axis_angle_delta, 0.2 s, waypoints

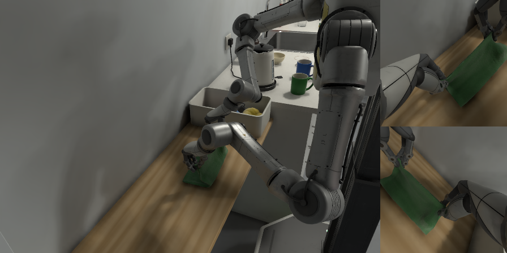R 477 28 93, -3 8 -100, 95 31 0, 0, tips 17 44 135, 26 55 136, 3 50 135, -11 49 131. L 477 230 92, -3 -8 -100, -96 29 0, 0, tips 19 -51 132, 20 -63 136, 5 -57 134, -12 -54 132. Camera 139 1014 818, 35 -77 -54, -92 -38 -6

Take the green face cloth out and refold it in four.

right position: 1.4 -0.1 -1.1; rotation: 0.69 -0.66 -0.30 0.2; thumb: 0.4 3.4 -1.8; index: -0.7 -2.2 -1.0; middle: 0.3 -0.9 -0.5; ring: 0.0 0.2 0.1
left position: 1.5 0.1 -1.1; rotation: 0.42 -0.76 0.49 0.2; thumb: 0.2 -2.4 -1.2; index: 0.2 2.3 -1.0; middle: 0.1 0.7 -0.4
